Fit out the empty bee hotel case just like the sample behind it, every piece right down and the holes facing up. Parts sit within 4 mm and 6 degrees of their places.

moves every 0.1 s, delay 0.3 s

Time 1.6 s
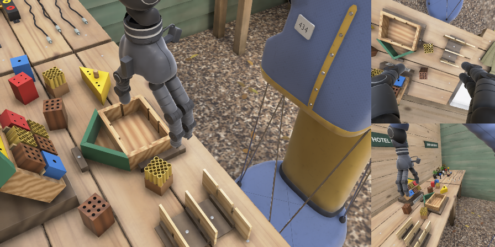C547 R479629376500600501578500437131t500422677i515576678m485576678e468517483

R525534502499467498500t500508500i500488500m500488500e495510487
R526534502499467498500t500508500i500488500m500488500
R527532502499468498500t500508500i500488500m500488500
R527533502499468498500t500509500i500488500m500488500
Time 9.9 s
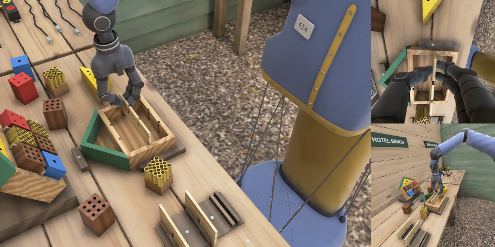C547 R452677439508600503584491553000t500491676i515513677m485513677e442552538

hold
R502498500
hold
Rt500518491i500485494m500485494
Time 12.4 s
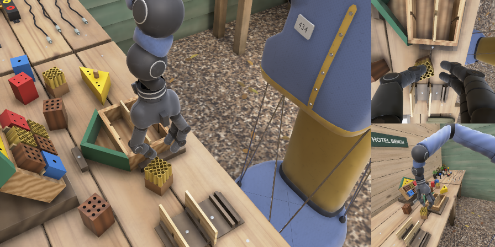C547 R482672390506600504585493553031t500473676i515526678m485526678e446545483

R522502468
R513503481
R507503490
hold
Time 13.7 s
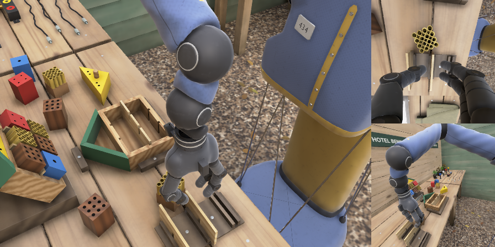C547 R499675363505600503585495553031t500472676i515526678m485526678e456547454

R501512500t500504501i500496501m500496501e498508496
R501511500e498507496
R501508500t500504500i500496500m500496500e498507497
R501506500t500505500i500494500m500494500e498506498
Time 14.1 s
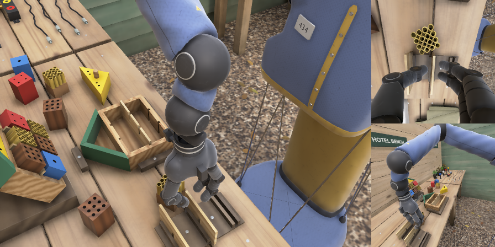C547 R498679363505600503585494553023t500477676i515522678m485522678e455550452

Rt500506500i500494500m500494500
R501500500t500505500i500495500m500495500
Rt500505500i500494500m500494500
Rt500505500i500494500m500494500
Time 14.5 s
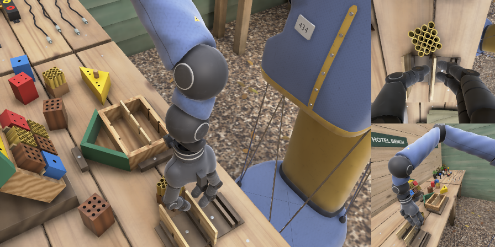C547 R498683363505600503585494553013t500482677i515517678m485517678e454552451

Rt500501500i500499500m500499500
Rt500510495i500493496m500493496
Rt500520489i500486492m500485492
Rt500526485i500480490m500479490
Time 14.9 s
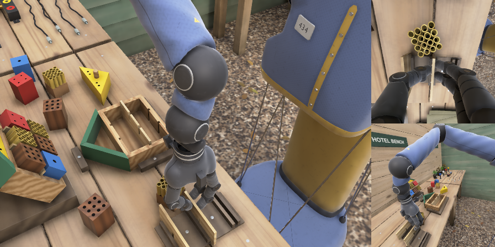C547 R498684363505600503585494553003t500486678i515512679m485512679e454552451

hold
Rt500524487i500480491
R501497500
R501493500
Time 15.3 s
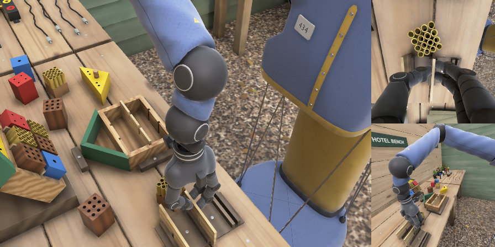C547 R498684363505600503585494553000t500489676i515511677m485511678e454553451

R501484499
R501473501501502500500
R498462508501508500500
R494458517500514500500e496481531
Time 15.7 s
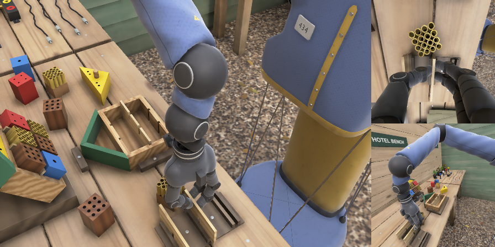C547 R498682363505600503585494553000t500489676i515511677m485511678e454552452

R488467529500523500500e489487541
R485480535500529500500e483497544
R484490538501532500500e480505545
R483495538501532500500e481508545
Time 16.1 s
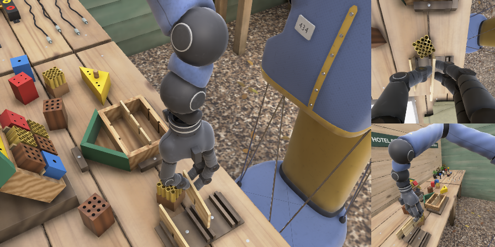C547 R496667368505600502592495540000t500489676i515511677m485511678e454545460

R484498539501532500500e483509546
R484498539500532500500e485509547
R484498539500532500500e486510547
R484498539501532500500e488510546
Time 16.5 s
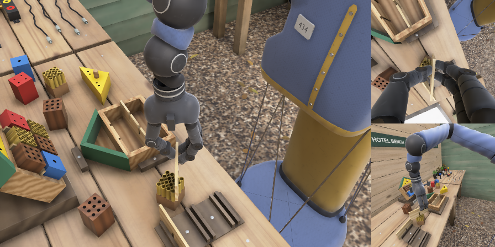C547 R488664384505600499600495494000t500489676i515511677m485511678e447545479

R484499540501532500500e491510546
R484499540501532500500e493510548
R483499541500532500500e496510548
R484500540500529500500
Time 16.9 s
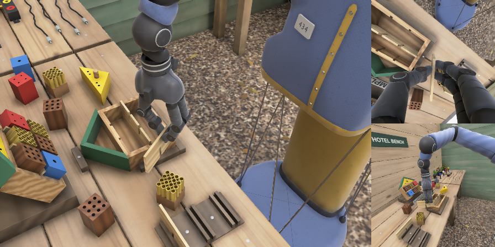C547 R481663401505600496586494450000t500489676i515511677m485511678e441548499

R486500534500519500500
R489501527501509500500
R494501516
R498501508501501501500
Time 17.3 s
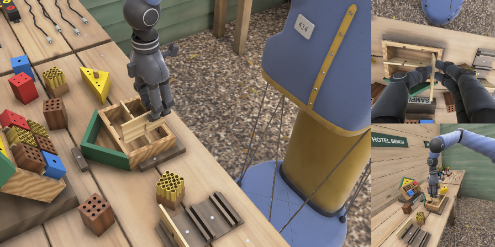C547 R474664418503600494557493418000t500489676i515511677m485511678e439552520

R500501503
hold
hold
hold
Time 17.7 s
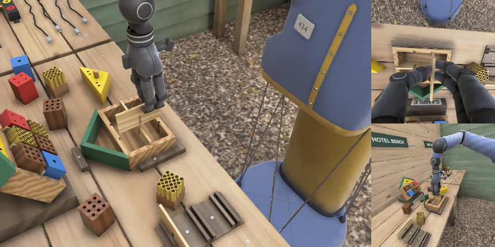C547 R471665424502600494553494415000t500489676i515511677m485511678e439555529

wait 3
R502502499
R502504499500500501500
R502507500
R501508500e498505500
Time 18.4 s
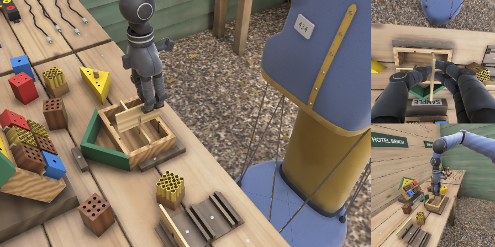C547 R471665424502600495553494415000t500489676i515511677m485511678e439555530

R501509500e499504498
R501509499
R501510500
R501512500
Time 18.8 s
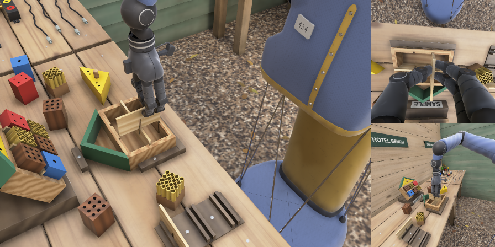C547 R471669424501600495553495415000t500489676i515511677m485511678e438556528

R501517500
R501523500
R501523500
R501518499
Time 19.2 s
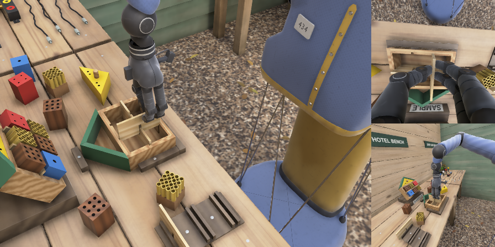C547 R471674424501600495553495415000t500489676i515511677m485511678e437558527

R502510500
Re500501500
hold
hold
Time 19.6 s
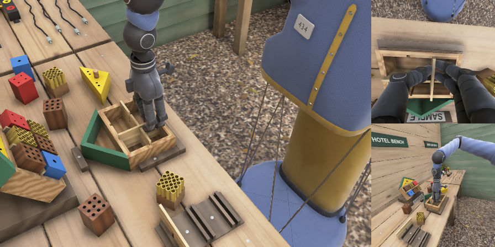C547 R471683424501600495553495415000t500489676i515511677m485511678e435565525

R501500499t500518492i500485494m500484493
Rt500506497i500495498m500494498
R501500500t500499500i500501500m500501500
Rt500498500i500502500m500502500
R501499500t500497500i500503500m500503500
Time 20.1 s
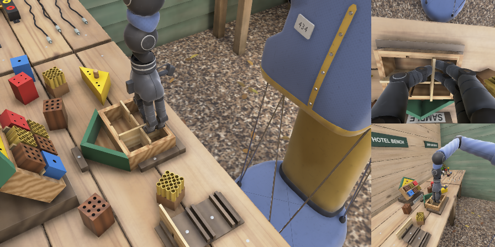C547 R471683424501600494553495415000t500489676i515511678m485511678e434565525

R501496500t500496500i500504500m500504500
R502485500t500487500i500512500m500513500
R502475496500498500500e506486503
R505475480500492500500i500509500e506483485
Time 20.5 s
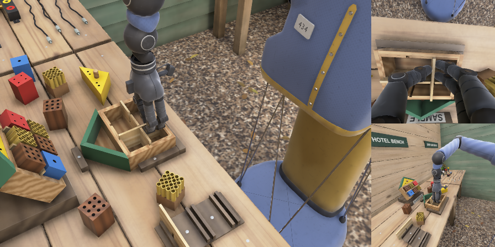C547 R471683424501600494553495415006t500485676i515514678m485514678e434565525

R509481463501484500500e503486464
R510490455501476500500e502490454
R509495455500471501500e503493455
R509497458500469500500e504495458
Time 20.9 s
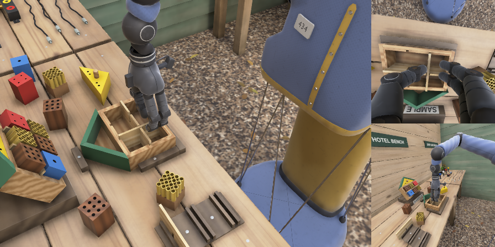C547 R472675419502600495559495420029t500473676i515525678m485525678e436560523

R509497459500468500500e505496458
R509498459499468500500e508494457
R510499457499467500500e509495456
R510499457500468500500
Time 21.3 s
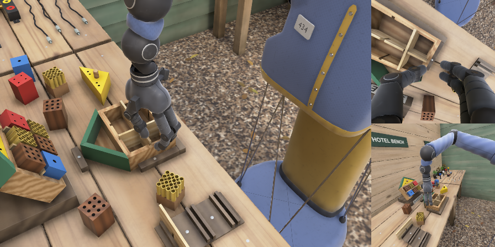C547 R475673401504600497587496451031t500473676i515526678m485526678e438555503

R510499458500468500500
R509499458500468500500
R509499458499468500500e517494456
R510500457499469500500e520493455
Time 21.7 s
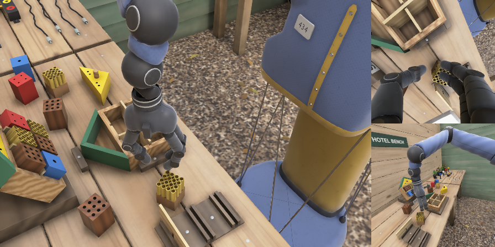C547 R478673383505600500600495496031t500473676i515526678m485526678e442552483

R510500457499471500500
R509501462500481500500
R507501471500491501500
R505501482499497501500
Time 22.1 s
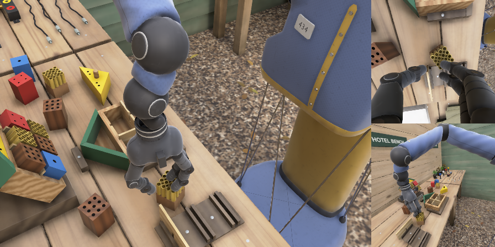C547 R482673365505600503591494541031t500473676i515526678m485526678e450549464

R503501491
R501501497499500500500
hold
hold
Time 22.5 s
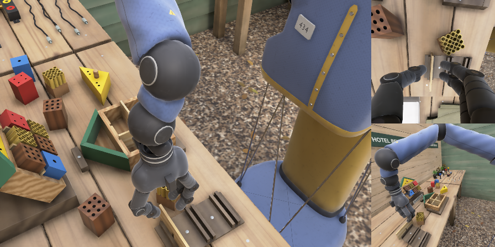C547 R484674354505600504585494553031t500473676i515526678m485526678e456549451

hold
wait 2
R501505500t500504500i500495500m500495500
R501511499
R501516499m500495500
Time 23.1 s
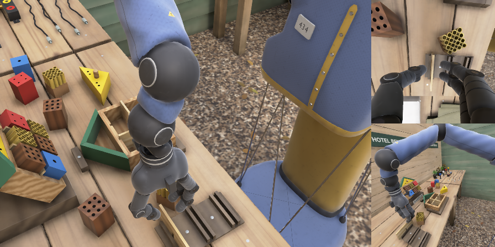C547 R484675354505600503584494553031t500473676i515526678m485526678e456550451

R501516499t500504500i500495500m500495500
R501514500t500504500i500495500m500495500
R501509500m500495500
R502504500t500504500i500495500m500495500
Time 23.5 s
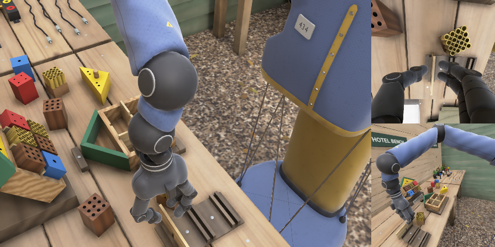C547 R484680353505600503584494553022t500477676i515521678m485521678e455553449

Rt500504500i500495500m500495500
Ri500495500m500495500
R501499500t500504501i500495500m500495500
Rt500504501i500495500m500495500
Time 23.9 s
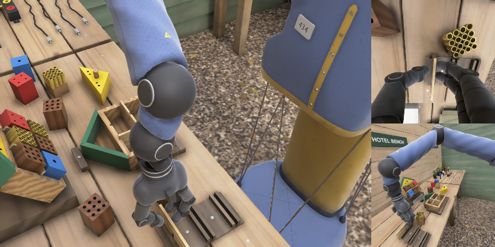C547 R484684353505600503584494553012t500481676i515516678m485516678e454556448

Rt500504500i500495500m500495500
Rt500504498i500497499m500496499
Rt500514493i500490495m500489495
Rt500523488i500483491m500482491
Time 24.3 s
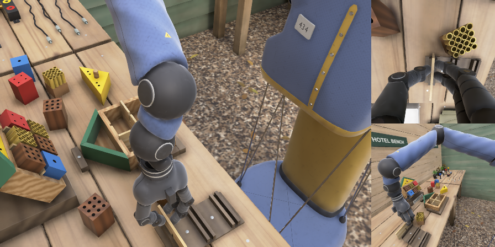C547 R483684353505600503584494553003t500485677i515511679m485511679e454556448

Rt500526486i500481490m500480490
R501497500i500481491m500480490
R501493500e502496501
R501484500e504491503
R501473501500501500500e504486507
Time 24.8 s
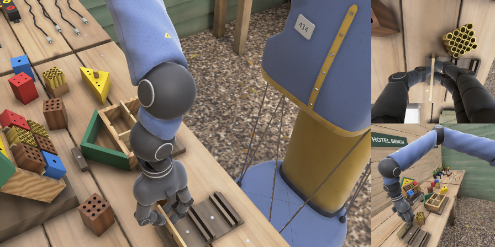C547 R484684353505600503584494553000t500487676i515509677m485509678e454556448

R500461507e503479516
R497455517500503500500e500476526
R493464532500512500500e490484539
R490480545500522500500e481496548
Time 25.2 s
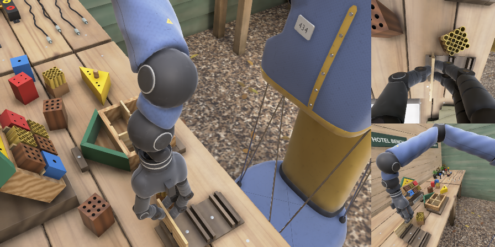C547 R483676354505600503585494553000t500487676i515509677m485509678e455552450

R488493551500528500500e477505553
R488498549501530500500e478509551
R489499548501531499500e480511550
R490499549501532499500e482510553
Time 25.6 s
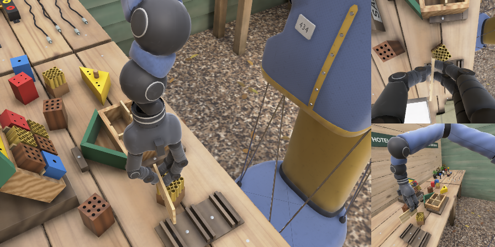C547 R480664369505600501594495533000t500487676i515509677m485509678e452544467

R490499549501531500500e486509552
R490499548501531500500e488511553
R489499548500532500500e491511554
R489499549500531500500
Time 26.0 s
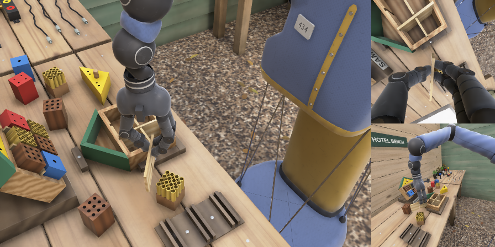C547 R475664390505600498599495487000t500487676i515509677m485509678e443548490

R489498549501531500500
R490499549501531500500e499509555
R489499549501529500500e508495555
R489499547500524500500e511495554
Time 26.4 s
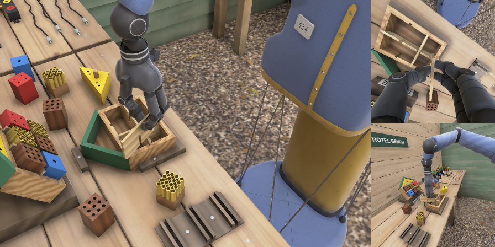C547 R469664411504600495583494445000t500487676i515509677m485509678e439551513

R492499539500515500500e508503544
R495501528501507500500e503509531
R497501515e501507517
R499501507e500504509
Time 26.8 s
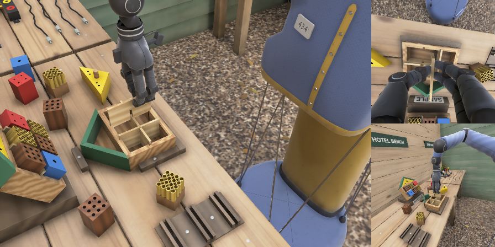C547 R465664431502600493556494417000t500487676i515509677m485509678e442552537

R501501502
hold
hold
R501499500
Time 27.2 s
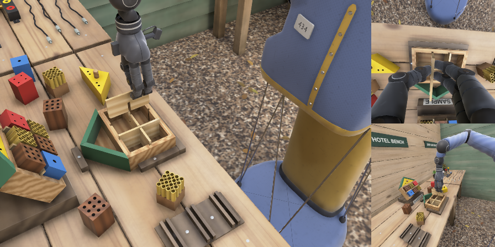C547 R463665437502600494553494415000t500487676i515509677m485509678e443554545

hold
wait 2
R502501498501500501500
R503504497502500501500
R503506497
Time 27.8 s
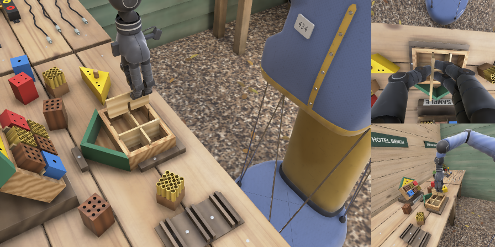C547 R463665437502600494553494415000t500487676i515509677m485509678e443554545

R502508498
R501508500
R501509501
R501510500
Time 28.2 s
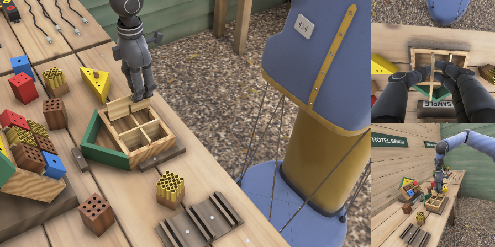C547 R463668437501600496553496415000t500487676i515509677m485509678e442554542

R501513499
R501518499e496509496
R501522500
R501521499
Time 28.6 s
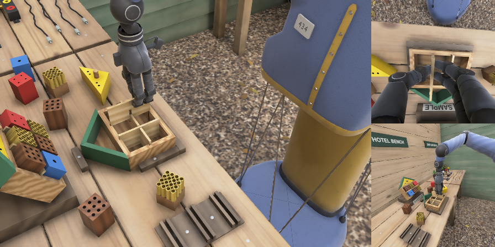C547 R463672437501600496553496415000t500487676i515509677m485509678e441556541

R501518500
R502510500
hold
hold
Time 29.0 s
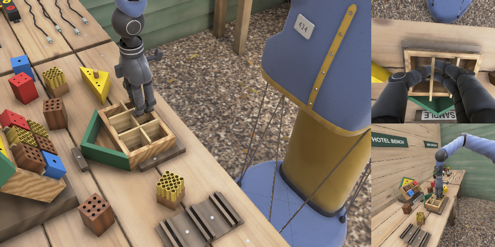C547 R463681436501600496553496415000t500487676i515509677m485509678e438560539

hold
R501500499t500519491i500485493m500484492
Rt500506498i500495498m500494498
R501500500t500499500i500501500m500501500
Rt500498500i500502500m500502500
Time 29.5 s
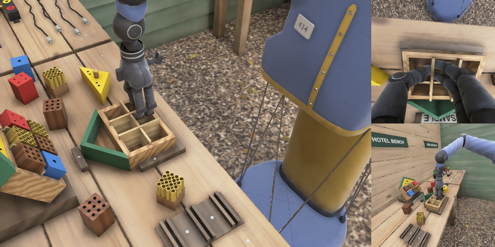C547 R463683437501600496553496415000t500487676i515509677m485509678e438562538

R501499500t500497500i500503500m500503500
R501496499t500496500i500504500m500504500
R502484499t500487500i500514500m500515500
R499474501t500480500i500521500m500521500e507488509
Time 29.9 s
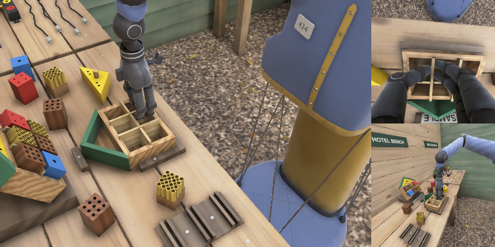C547 R463683437501600496553496415004t500485676i515511678m485511678e438562538

R481473508501499500500t500475500i500525500m500525500e508491519
R460478515501498500500t500475500i500526500m500526500e508498528
R447487519501496500500t500484500e506505531
R442492521501494501500i500511500e504508526
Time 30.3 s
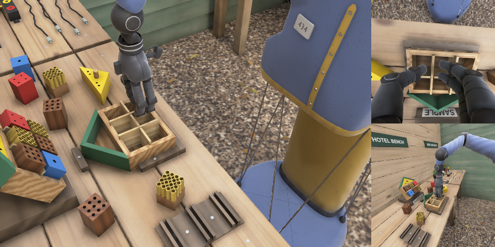C547 R462677437501600496553496416035t500470676i515526678m485527678e439559540

R442496521501493502500e503508521
R442497521501493502500e503506516
R441497521501493502500e502506512
R442497521501493502500e500507508
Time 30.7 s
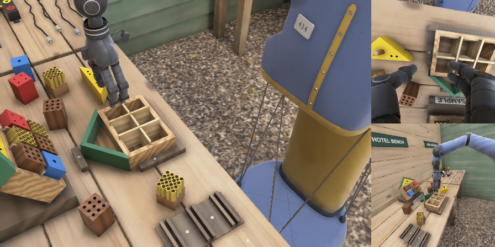C547 R439672445502600497559497419075t500450676i515548678m485548678e442560551

R441498522502493502500e499505504
R441499522502494502500e498503499
R441499521502494502500e497503495
R442498521501493502500e497501492
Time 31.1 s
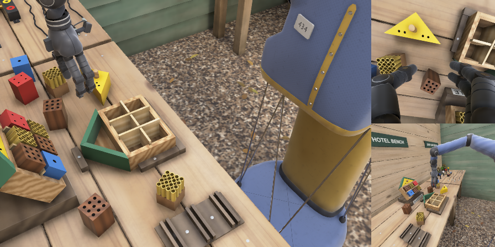C547 R414671454501600498567497426076t500450676i515548678m485548678e443562557

R443499521501493502500
R445499520501495502500
R456500516501497502500
R468501512
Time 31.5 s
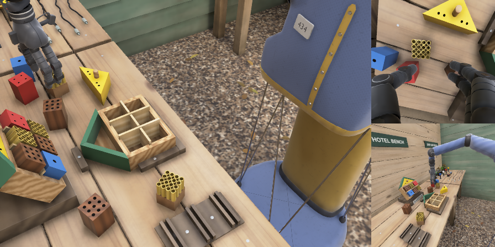C547 R389671463501600499574498433076t500450676i515548678m485548678e442563556

R481501507
R491500503
R498500500
hold
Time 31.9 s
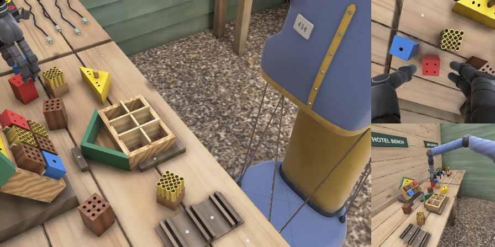C547 R371672470501600500577499436076t500450676i515548678m485548678e441564552

R501500500
hold
hold
hold
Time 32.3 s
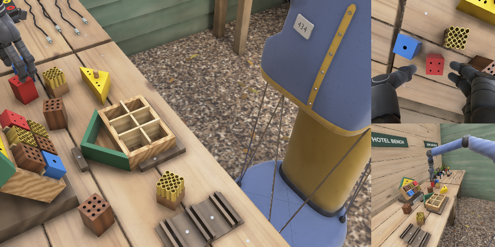C547 R370672470500600500577500436076t500450676i515548678m485548678e440564551

hold
hold
R502497499
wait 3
R502503498t500505500i500495500m500495500e497501493
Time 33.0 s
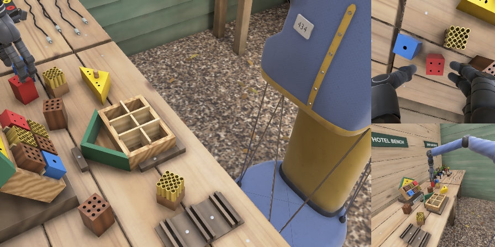C547 R370673470500600500577500436076t500450676i515548678m485548678e440565551

R502509495501499499500
R502513495t500505500i500495500m500495500
R502514497500500500500t500505500i500495500m500495500
R502510499t500505500i500495500m500495500
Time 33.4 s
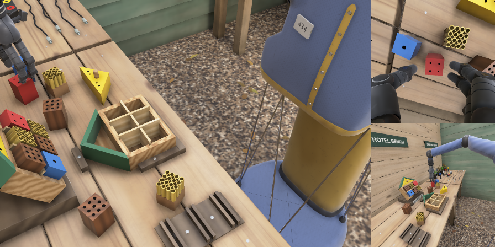C547 R370674470500600500577500436073t500452676i515547678m485547678e440564550

R502507500t500505500i500495500m500495500
Rt500505500i500495500m500495500
Rt500505500i500495500m500495500
Rt500505500i500495500m500495500
